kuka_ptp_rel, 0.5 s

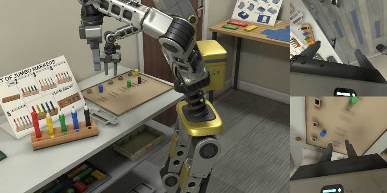R joints 53 95 -66 103 -87 72 118, 341 -483 136, 6 6 -100, -94 34 -4, 40. L joints -23 142 51 81 136 -108 33, 389 259 517, 0 0 -100, 0 100 0, 110. Torso joints 467. Base. Camera 361 1324 935, -10 -88 -47, -99 14 -4

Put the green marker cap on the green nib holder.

R: PTP_REL {A1 -0.63, A2 12.24, A3 -12.65, A4 1.38, A5 1.82, A6 -9.95, A7 -15.22}
